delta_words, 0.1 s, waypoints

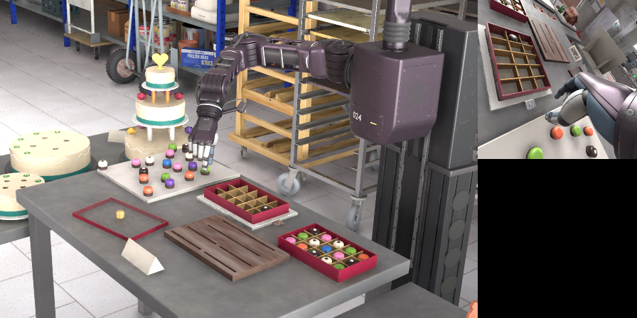R -57 759 1865, 0 100 0, -24 0 -97, 19, tips 12 18 104, 13 61 106, 5 37 62, -8 34 55, -18 33 50. Base. Camera 828, 1 37 93, 100 -3 0

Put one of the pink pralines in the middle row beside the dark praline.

R left 25 away 24 cw 2 open 1t500500500i500500500m500500499r500500500l500500499 B500500500
